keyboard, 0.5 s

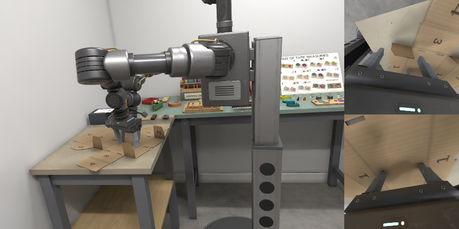R -259 468 1128, -15 96 -22, 82 0 -57, 90. L -235 414 980, 5 100 8, -82 0 57, 92. Base. Camera 1365, -3 30 95, 100 10 0

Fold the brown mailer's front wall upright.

L> a17 f17 w12
